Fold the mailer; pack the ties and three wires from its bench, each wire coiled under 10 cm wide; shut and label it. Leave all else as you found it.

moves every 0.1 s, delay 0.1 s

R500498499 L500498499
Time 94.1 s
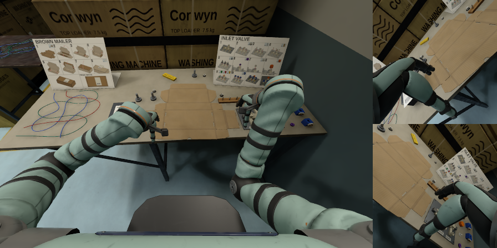C552 R551595335500600500500500600081t513490603i518589604m503590605e544611275 L467606325500600500500500400080t513510603i518411604m503410605e403595284 E500551

hold
Re493500502
Re488500503 L501499499
hold
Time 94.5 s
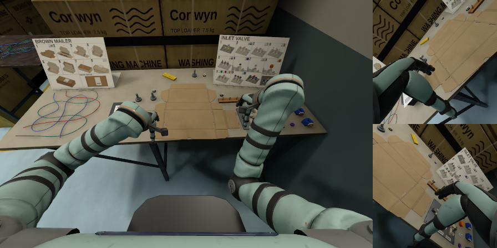C553 R550594335500600500500500600081t513490603i518589604m503590605e543611275 L467605325500600500500500400080t513510603i518411604m503410605e403594284 E500551

hold
hold
R501499498
hold
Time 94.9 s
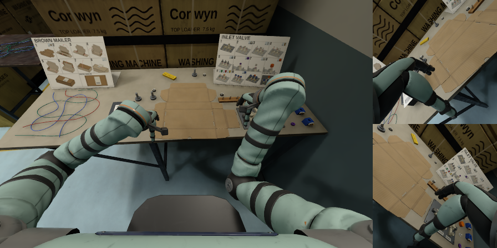C553 R550593335500600500500500600081t513490603i518589604m503590605e541610275 L467605325500600500500500400080t513510603i518411604m503410605e403594285 E500551

hold
B506499500
B519498500
B534498500
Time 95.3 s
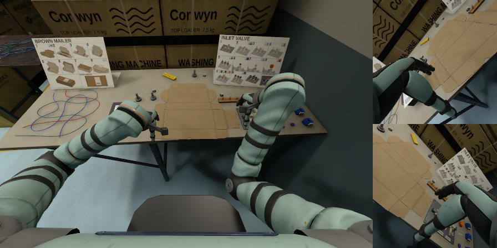C552 R551593336500600500500500600081t513490603i518589604m503590605e541610276 L468604326500600500500500400080t513510603i518411604m503410605e403594286 E500551

B545497499
B551496499
B552496499
B546496499
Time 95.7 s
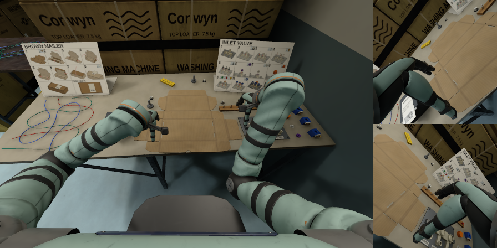C553 R551594335500600499500501600081t513490603i518589604m503590605e541610272 L468605326500600499500499400080t513510603i518411604m503410605e403594281 E500551

B535497500
L500495490 B522498500
hold
hold
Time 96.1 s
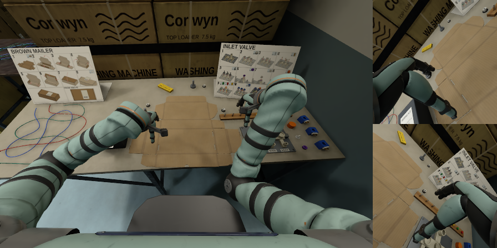C553 R550594333500600499500501600081t513490603i518589604m503590605e539610272 L467605323500600499500499400080t513510603i518411604m503410605e402594281 E500551

hold
hold
hold
hold
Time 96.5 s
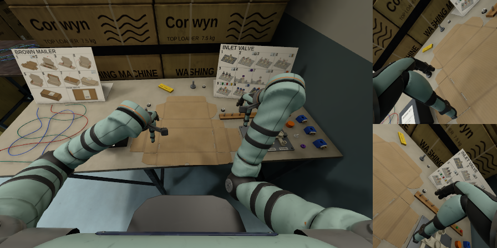C552 R551593336500600500500500600081t513490603i518589604m503590605e541610276 L467604326500600500500500400080t513510603i518411604m503410605e403594286 E500551

hold
hold
hold
hold
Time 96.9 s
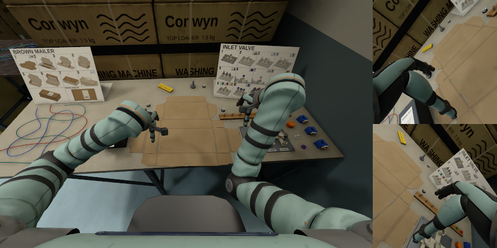C553 R550593335500600500500500600081t513490603i518589604m503590605e541610275 L467605325500600500500500400080t513510603i518411604m503410605e403594284 E500551

E500499
E499494
E499490
hold
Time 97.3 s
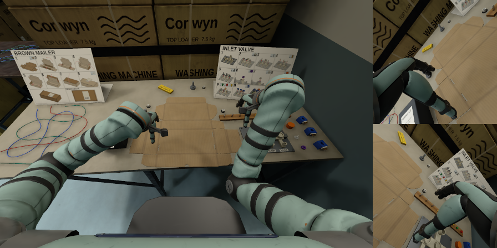C552 R550594335500600500499500600081t513490603i518589604m503590605e541610275 L467605325500600500500500400080t513510603i518411604m503410605e403594284 E500550

hold
hold
hold
hold
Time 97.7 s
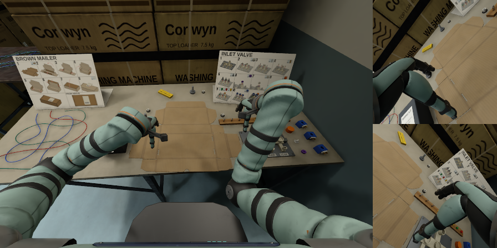C551 R550594335500600500499500600081t513490603i518589604m503590605e541611275 L467605325500600500500500400080t513510603i518411604m503410605e403595284 E500549

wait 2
R498503496501492498500t500502501i500498501m500497500e514506495 L506503502500508500500
R496508492502485496500t500508501i500492501m500492500e532512490 L510507505500515500500
R496510491502482496500t500511501i500489501m500488500e546513488 L512508507500518500500
R496511491502482496500t500512500i500488500m500488500e552510489 L513509507501518500500
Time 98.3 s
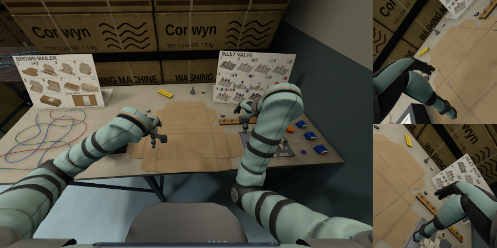C551 R549596334504600501488499599081t513492604i518586605m503587605e547614272 L469607326500600499489499401080t513510603i518411604m503410605e403596282 E500549

R496511491501482496500t500511500i500489500m500488500e552506488 L512509507501518500500
R496511491501481497500i500496500m500498500e547502488 L512509507501518500500
R495510491501481497500t500503500m500499500e538500487 L511508507501518499500
R495511490502481496500t500504500i500498500m500499500e522502487 L511509507500518499500
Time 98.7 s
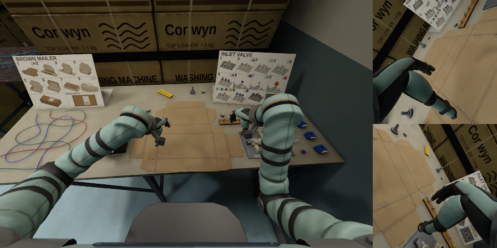C551 R547601330509599506462498592054t513506604i518572606m503573605e568616268 L474612330499600500462500407080t513510603i518411604m503410605e403597281 E500549

R495510490502481496500t501514499i500491499m500494499e510504487 L511509507500518499500
R494510491501482496500t500501500i500499500m500498500 L511509507500518500500
R495510492501482496500i500501500m500498500 L511508507501518500500
R495511491502482496500i500503500 L511509507501518499500
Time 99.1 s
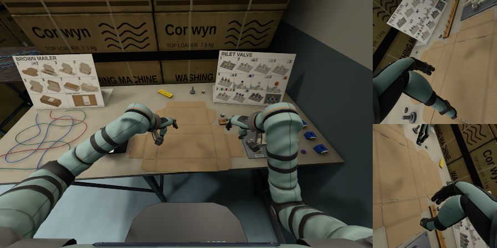C551 R545606327514598511438500578042t513514604i518568605m503571605e575617262 L479616333499600500438499421080t513510603i518411604m503410605e404597283 E500549

R495510491502482496500 L512509507500518499500
R496510491502482496500e501503490 L512508506500518500500
R496511491502482496500e500503490 L511509506500518500500
R495510491501482496500e502502492 L510510506500517500500
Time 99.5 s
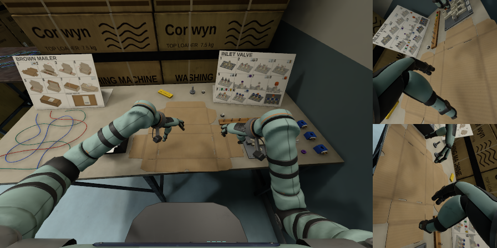C551 R543611324516597519419502558050t513508604i518570605m503570605e576619257 L485621336500600500419500441080t513510603i518411604m503410605e406596285 E500549

R495510491501483496500 L510511506500517500500
R495510490502483496500 L509512505501518499500
R495509490502482495500 L507512504501518499500
R495509490501482495500e503501496 L506513503500518500500
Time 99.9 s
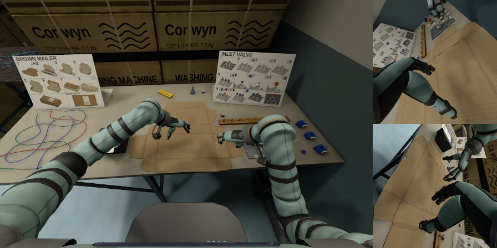C551 R541616320516595526406507535050t513508604i518570605m503570605e577619253 L489627339500600500406500465080t513510603i518411604m503410605e411596288 E500549

R496509490501482496500e501501495 L504515503500518500500
R496509490502482496500e502501495 L503517502501517500500
R495509489502482496500e504500496 L502525500501512500500
R495509488501482495500e504500497 L500532499500508500500
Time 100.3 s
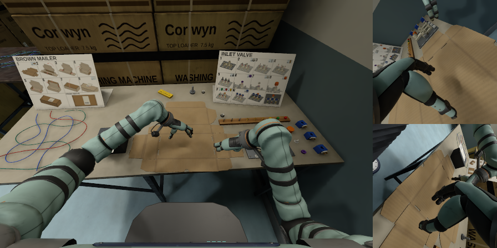C551 R539621316515593533401513508050t513508604i518570605m503570605e579620251 L491634341500600500400500491080t513510603i518411604m503410605e416596291 E500549

R495508489501483495500 L500527499
R495507489502482496500 L500517499
R496507489502482496500 L499508498
R496508489501482496500e503499498
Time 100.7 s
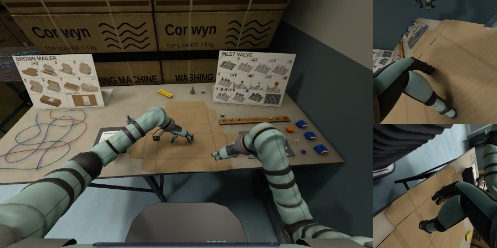C551 R537625312511591539404520481050t513508604i518570605m503570605e581619249 L492644341501600500400501499080t513510603i518411604m504411604e420599289 E500549

R495508490501482496500e501500498
R495508490502483495500e503500499
R496508489502483495500e504500499 Lm501501502
R496507489501482496500e504499499
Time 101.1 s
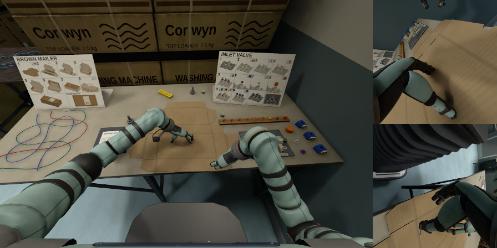C550 R534629308506590544414527457050t513508604i518570605m503570605e582619249 L492645342502600501400502498080t512510603i518411604m503410604e420599289 E500549

R496507489501482496500e504498500 Lt501500500
R496507490501483496500e503499500
R498504494501490498500
Lt501500500
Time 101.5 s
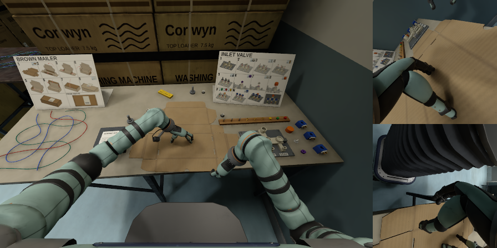C550 R532633303500588547430534437050t513508604i518570605m503570605e583619249 L492645342503600501400503498080t512511603i518411604m503410605e420599289 E500549

L500505499m501501502
R500498500500500500500
R501501500 Lt501500500
R505512502 L499507499
R509524503 L499508499
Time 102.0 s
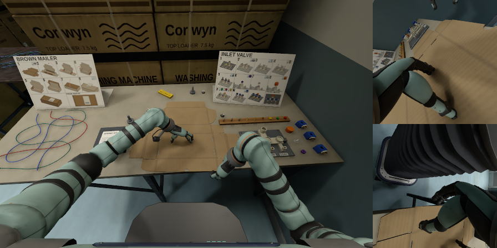C550 R532633303499588547432534435050t513508604i518570605m503570605e583619248 L492645342503600501400503498080t513511603i518411604m504410605e420599289 E500549

R508530504e481509479
R504529505e478508483 Lm500501502
R501518508500500499500e486504495
R500505510e495500506 Lt501499500
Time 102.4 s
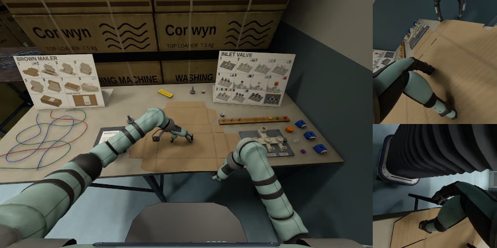C550 R535645305498588547432534435050t513508604i518570605m503570605e576622240 L492645342503600501400503498080t513511603i518411604m504410605e420600289 E500549

R500496508e500499507 L500508499
R501492503e503499505 L500508499499500504500m500501501
R501491501
R501492501
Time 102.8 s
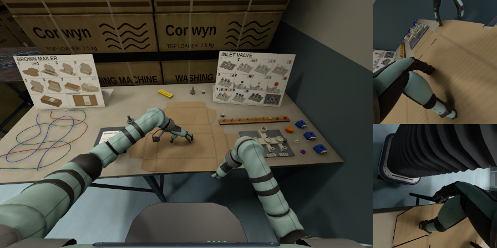C550 R535646308499588547433534435050t513508604i518570605m503571605e575622243 L492645342503600501400503499080t513511603i518411604m504410605e420600289 E500549

R501493503 Lt501498500
R500493506 Lm499501502
R498492509 Lt501497501
R497491511 Lt502496501
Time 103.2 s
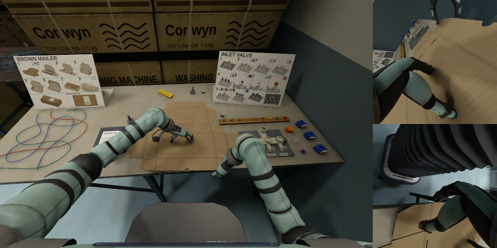C550 R535643309500588547433535435051t513508604i518570605m504574606e577621246 L492645342503600501400503499080t513510603i518411604m504410605e420600290 E500549

R495486511m498495499 Lt502495501
R493482510m498494499 Lt502494501m501502501
R495486507m498493499
Rm498493499e498500504 Lt501496501
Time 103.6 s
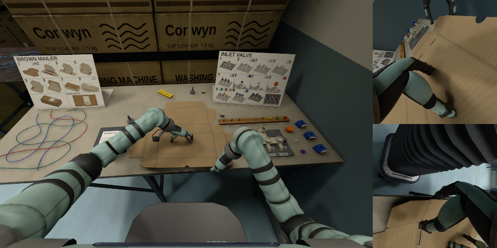C550 R533638313500588547433535434052t513508604i518570605m505574605e579620253 L491645342503600501400503499080t513509603i518411604m502409605e420599290 E500549

Rm497493499
Rm497493499 Lm501503502
Rm497493499
Rm497493499
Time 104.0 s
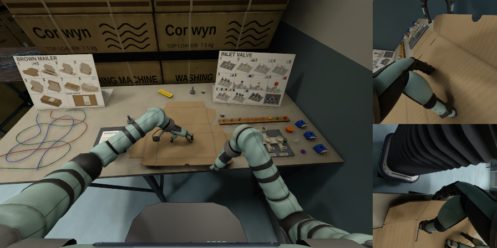C550 R533637313500588547433535434051t513508604i518570605m504572605e578619254 L492645342502600501400502498080t513509603i518411604m503409605e420599290 E500549

Rm497493499 Lm501503502
Rm498493499
Rm498493499 Lm502504502
Lt500496501
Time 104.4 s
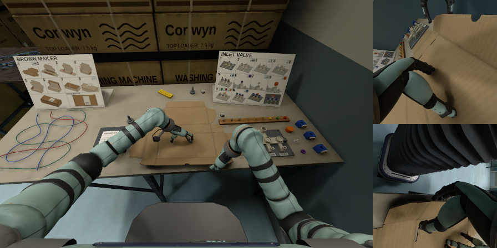C550 R533637313500588547433535434050t513508604i518570605m503571605e578619254 L492645342502600501400502498080t513509603i518411604m503409605e420599290 E500549

hold
hold
Rm499493498
hold
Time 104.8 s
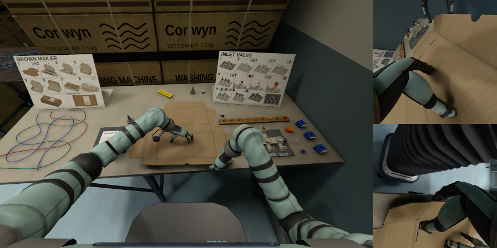C550 R533637313500588547433535434050t513508604i518570605m503571605e578619254 L492645342502600501400502498080t513509603i518411604m503409605e420599290 E500549

Lm502505502
hold
Rm500494499
Rm500495499
Lt499496500
hold
Lm502506503
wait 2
Lt499497501m502506502
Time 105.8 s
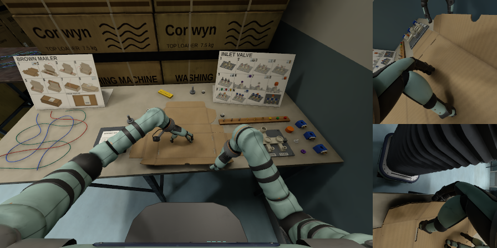C550 R533637313500588547433535434050t513508604i518570605m504570605e578619254 L492645342503600501400503498080t513508603i518411604m503410606e420599290 E500549

Rm499496500
hold
Lm502506502
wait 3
R495491508
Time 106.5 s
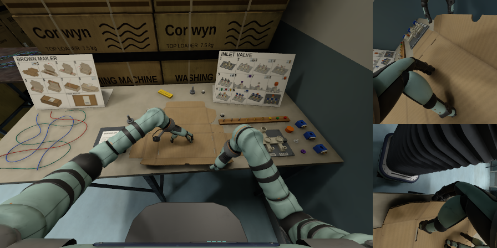C550 R532637313500588547433535434050t513508604i518570605m504571606e578619254 L492645342503600501400503498080t513509603i518411604m503410605e420599290 E500549

R490484516m499495499
R488483520 Lm502506501
R489486522
R490491524e488494522
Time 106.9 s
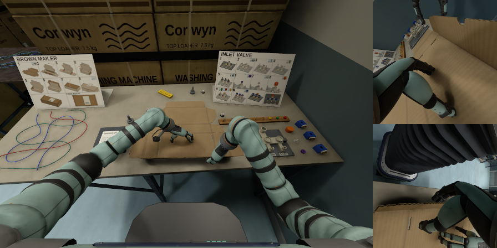C550 R529632319500588547433535434050t513508604i518570605m504571606e578617262 L492645342503600501400503498080t513509603i518411604m503410605e420599290 E500549

R490495525
R491499525m498495499
R493504524 Lm503506502
R495507521
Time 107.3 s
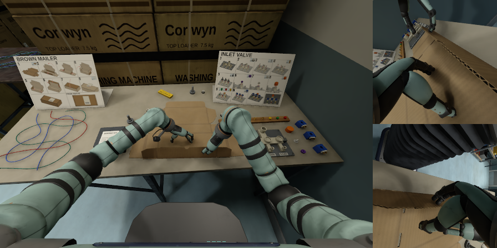C550 R525631329499589546433534434050t513508604i518570605m504570605e573614271 L492645342502600501400502498080t513509603i518411604m503410605e420599290 E500549

R496508517
R496508512e495499504 Lm503506503
R498507509m499499501e500498503
R500507507m499501502e500499501
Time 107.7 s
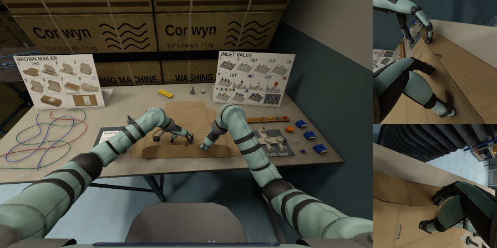C550 R523634335498589546433534434048t513508604i518570605m503566603e570613274 L492645343502600501400502498080t513508603i518411604m503410605e420599290 E500549

hold
R500505506m498502503 Lt501497500
R500504505m498503503
R501497499m498504504
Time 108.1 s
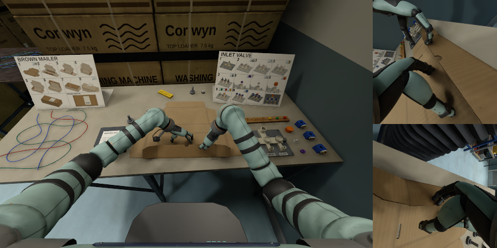C550 R523634336498588547433533434048t513508604i518570605m503566602e570613275 L492645343502600502400503498080t512508603i518411604m503410605e420600290 E500549

R501491492m498505504 Lt502498501
R500488486m499507504
R500487480 Lm503507502
R501488476m500506501
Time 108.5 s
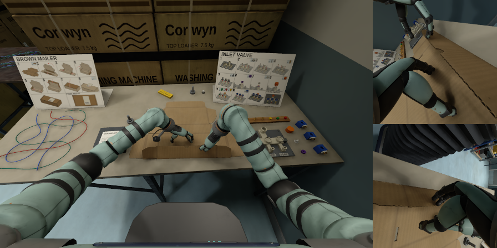C550 R523630330499588547433534435050t513508604i518570605m502570607e573612273 L492645342503600501400503498080t514508603i518411604m505410606e420599289 E500549

R501490474500500500500m501503500e512502491 Lt499497500
R501489476m501501499e511501493 Lm502506501
R503485480m501499499e515496498 L498509497
R517485488m501497499e523491499
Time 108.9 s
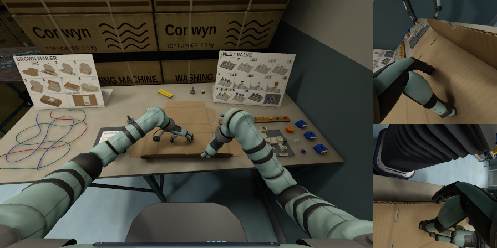C550 R524625320499588548433535435052t513508604i518570605m503574607e579613270 L492644342502600501400502498080t514508603i518411604m504410605e420599289 E500549

R529486496m501497499e528489497 Lm502507502
R523491499e519493498 Lt499497501m501507502
Re507497500
hold
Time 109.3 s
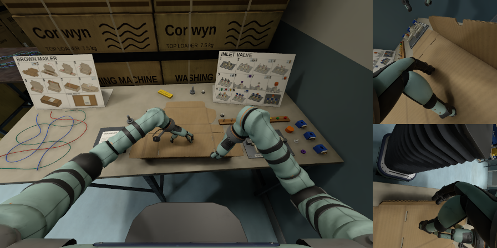C550 R532621318499588547432534435050t513508604i518570605m504571606e588609269 L492645342502600501400502498080t513509603i518411604m504411605e420599289 E500549

Lm502506503
hold
hold
Lt499497500
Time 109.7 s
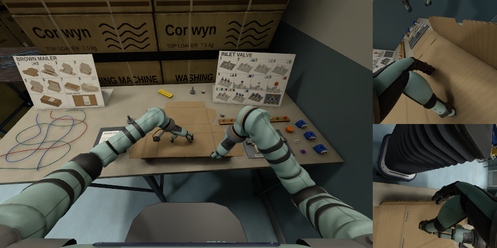C550 R532621318499588547433534435050t513508604i518570605m504571606e589609270 L492645342502600501400502498080t513508603i518411604m503410605e420599289 E500549

hold
hold
hold
hold
hold
hold
hold
hold
Lm502507502
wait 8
Lm502508502
hold
hold
hold
hold
hold
hold
R504498499496504504500t500497500i500503500m500502500
R509497497492508509500t500495500i500505500m500505500
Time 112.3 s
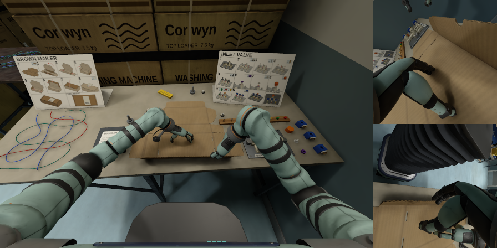C550 R532620318499589547432533435050t513508604i518570605m504571606e589609270 L492645342502600501400502498080t513508603i518411604m503410605e420599289 E500549

R511497497490510511500
R510498497490510510500
R510498496490510510500
R510497496490510510500
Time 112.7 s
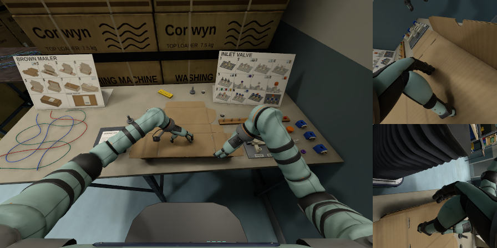C550 R536620316491594534419513443059t513503604i518575605m504576606e592609265 L492645342502600501400502498080t513508603i518411604m503410605e420599289 E500549

R510497497491510510500e503504487 Lt498497501
R510499497491510510500
R509499496490509510500
R509500496490509510500
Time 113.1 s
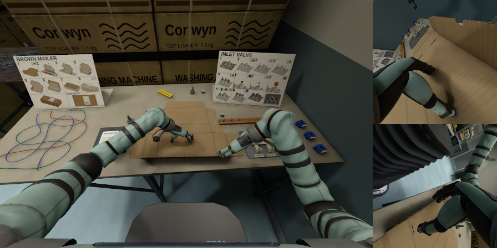C550 R541619314480595522411492455060t513503604i518575605m504576606e594611260 L492645342502600501400502498080t513508603i518411604m503411605e420599289 E500549

R509503497491510510500
R508505498491510510500 Lm502507502
R505507498490510510500
R502509499490510510500
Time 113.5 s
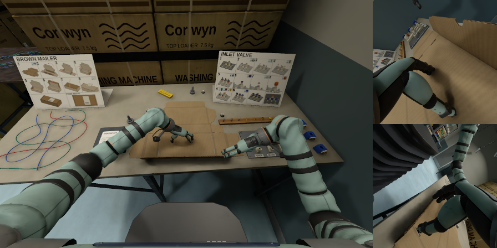C550 R544621312467594512408472472060t513503604i518575605m504576606e595612253 L492645342502600501400502498080t513508603i518411604m503411605e420599289 E500549

R500510500491510510500e488510487 Lm502506502
R499510501491510510500e486510488
R499510501490510510500e488508489
R498511500491509509500e488507489 Lt499497500
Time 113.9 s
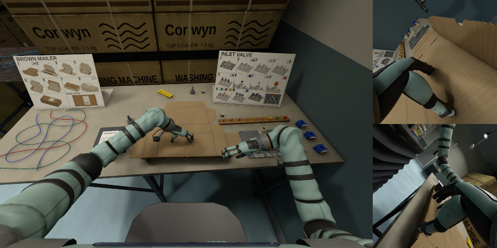C550 R544625312454589505411454491060t513503604i518575605m504576606e590616247 L492644342502600501400502498080t513508603i518411604m503411605e420599289 E500549

R490519500494506506500e481509490
R483525502497503503500
R489512513
R498494525
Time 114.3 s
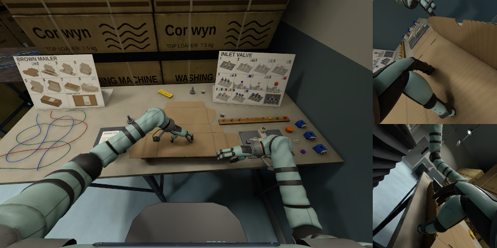C550 R539634313447585501416447502060t513503604i518575605m504576606e583620244 L492645342502600501400502498080t513508603i518411604m503410605e420599290 E500549

R497487531
R489487531 Lm502507503
R480488527e485497527
R473490521
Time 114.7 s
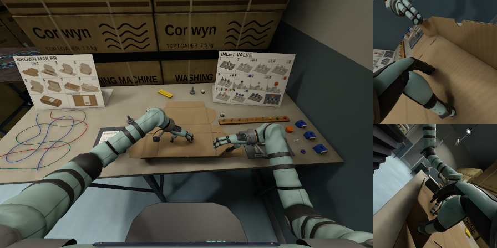C550 R536630326447585501415447502061t514502604i518575605m504576606e582617256 L492645342502600501400502498080t513508603i518411604m503410605e420599289 E500549

R469493511t498501500
R468496503
R471499496
R475501489t499502500e494505491
